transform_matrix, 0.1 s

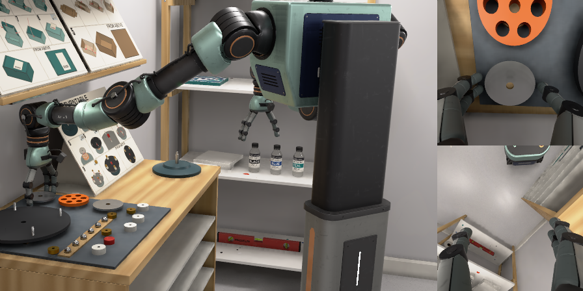R 594 -180 110, 0 0 -100, 0 100 0, 126, tips 0 -75 146, 12 74 147, -12 74 147. L 481 627 25, 0 0 -100, -74 67 0, 93, tips 0 56 146, 12 -54 146, -12 -54 146. Base. Camera -1165 941 595, 85 -46 -25, -47 -88 3
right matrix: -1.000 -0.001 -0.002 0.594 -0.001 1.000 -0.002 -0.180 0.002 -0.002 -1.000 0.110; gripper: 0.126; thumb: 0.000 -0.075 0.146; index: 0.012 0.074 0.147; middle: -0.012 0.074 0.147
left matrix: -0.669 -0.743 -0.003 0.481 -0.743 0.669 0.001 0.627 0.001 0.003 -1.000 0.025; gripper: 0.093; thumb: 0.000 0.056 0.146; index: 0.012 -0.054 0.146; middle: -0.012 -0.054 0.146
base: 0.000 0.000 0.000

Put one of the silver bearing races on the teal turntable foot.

right matrix: -1.000 -0.001 -0.001 0.594 -0.001 1.000 -0.001 -0.180 0.001 -0.001 -1.000 0.110
left matrix: -0.669 -0.743 -0.003 0.481 -0.743 0.669 0.002 0.628 0.001 0.003 -1.000 0.025; gripper: 0.082; thumb: 0.000 0.050 0.146; index: 0.012 -0.050 0.146; middle: -0.012 -0.050 0.146
